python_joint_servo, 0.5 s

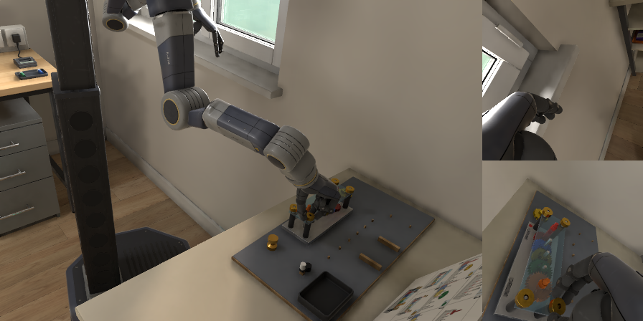R joints 77 24 -8 68 39 -82 -76, 322 -566 92, -1 0 -100, 100 9 -1, 16, tips 15 31 124, 24 62 125, 6 62 126, -10 41 59, -22 40 53. L joints -92 -39 77 137 34 -93 20, 315 177 253, -16 6 -98, -93 34 17, 96, tips 15 12 123, 21 -106 124, 4 -106 125, -13 -107 122, -28 -104 102. Torso joints 733. Base. Camera -163 -1142 671, 39 76 -53, 91 -41 8
right.servo_j([1.336, 0.418, -0.146, 1.188, 0.676, -1.428, -1.329])
right.gripper.move(0.016)
right.move_thumb(0.015, 0.031, 0.124)
right.move_index(0.024, 0.062, 0.125)
right.move_middle(0.006, 0.062, 0.126)
right.move_ring(-0.010, 0.041, 0.059)
right.move_little(-0.022, 0.040, 0.053)
left.servo_j([-1.599, -0.682, 1.344, 2.386, 0.594, -1.616, 0.345])
left.gripper.move(0.096)
left.move_thumb(0.015, 0.012, 0.123)
left.move_index(0.021, -0.106, 0.124)
left.move_middle(0.004, -0.106, 0.125)
left.move_ring(-0.013, -0.107, 0.122)
left.move_little(-0.028, -0.104, 0.102)
torso.move(0.733)
base.move(0.000, 0.000, 0.000)

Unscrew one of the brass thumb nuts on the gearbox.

right.servo_j([1.238, 0.221, -0.095, 1.431, 0.418, -1.147, -0.709])
right.gripper.move(0.024)
right.move_thumb(0.015, 0.027, 0.124)
right.move_index(0.024, 0.066, 0.126)
right.move_middle(0.006, 0.066, 0.126)
right.move_ring(-0.010, 0.042, 0.057)
right.move_little(-0.022, 0.041, 0.052)
